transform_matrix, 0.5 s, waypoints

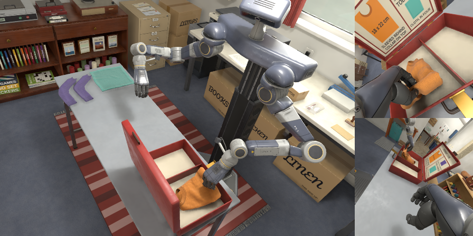R 409 -318 229, 0 0 -100, 31 95 0, 34, tips 15 23 124, 21 71 125, 4 72 125, -12 72 122, -27 74 110. L 369 266 99, -14 0 -99, -99 6 14, 0, tips 15 -42 122, 21 -56 125, 4 -57 125, -12 -52 122, -28 -54 109. Base. Camera 990 654 1120, -49 -55 -68, -82 56 13
right matrix: -0.951 0.308 0.001 0.409 0.308 0.951 0.000 -0.318 -0.001 0.001 -1.000 0.229; gripper: 0.034; thumb: 0.015 0.023 0.124; index: 0.021 0.071 0.125; middle: 0.004 0.072 0.125; ring: -0.012 0.072 0.122; little: -0.027 0.074 0.110
left matrix: -0.058 -0.989 -0.135 0.369 -0.998 0.058 0.003 0.266 0.005 0.135 -0.991 0.099; gripper: 0.000; thumb: 0.015 -0.042 0.122; index: 0.021 -0.056 0.125; middle: 0.004 -0.057 0.125; ring: -0.012 -0.052 0.122; little: -0.028 -0.054 0.109
base: 0.000 0.000 0.000

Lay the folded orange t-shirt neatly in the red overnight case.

right matrix: -0.948 0.318 0.002 0.409 0.318 0.948 0.000 -0.318 -0.002 0.001 -1.000 0.229; index: 0.021 0.069 0.125; middle: 0.004 0.071 0.125; little: -0.027 0.073 0.110
left matrix: -0.058 -0.983 -0.173 0.365 -0.998 0.058 0.004 0.266 0.006 0.173 -0.985 0.087; thumb: 0.017 -0.051 0.119; index: 0.020 -0.048 0.122; middle: 0.004 -0.053 0.123
